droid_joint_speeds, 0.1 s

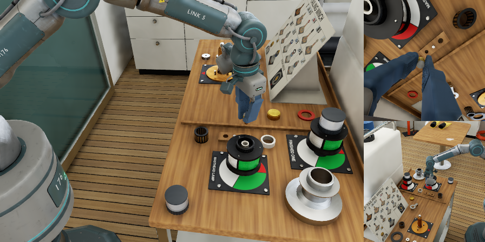R joints 2 50 68 0 58 -14, 735 -20 108, 6 0 -100, -22 98 -2, 14. Torso joints 182. Camera 473 -624 634, 10 76 -64, 98 -19 -7

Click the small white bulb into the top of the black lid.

[0.28, -0.32, 0.25, 0.04, 0.00, -1.02, 0.93, 0.000]
